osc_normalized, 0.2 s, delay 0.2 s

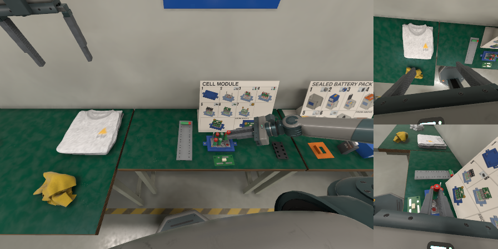R 471 -315 928, 38 73 -57, 89 -46 0, 17. L 636 257 1301, 0 0 -100, 0 -100 0, 128. Base. Camera 128 -18 1533, 59 -13 -79, -22 -98 0

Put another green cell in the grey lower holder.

[0.001, -0.002, -0.155, 0.000, 0.000, 0.000, 0.99, 0.000, 0.000, 0.000, 0.000, 0.000, 0.000, -1.00, 0.000, 0.000, 0.000]
